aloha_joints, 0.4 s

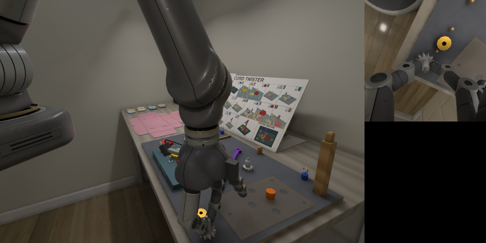R joints 62 35 -11 124 9 26 -84, 202 -411 62, 0 0 -100, 99 -13 0, 11, tips 0 -18 176, 30 115 165, 0 16 178, -30 113 167. Torso joints 805. Base. Camera -63 -547 374, 79 52 -32, 53 -85 -8
[1.075, 0.604, -0.184, 2.160, 0.158, 0.460, -1.465, 0.07, 0.000, -0.018, 0.176, 0.030, 0.115, 0.165, 0.000, 0.016, 0.178, -0.030, 0.113, 0.167, 0.805, 0.000, 0.000, 0.000]

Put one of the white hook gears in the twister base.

[0.955, 0.464, -0.194, 2.241, 0.074, 0.521, -1.447, 0.00, 0.000, -0.013, 0.174, 0.030, 0.102, 0.174, 0.000, 0.009, 0.175, -0.030, 0.100, 0.174, 0.805, 0.000, 0.000, -0.001]
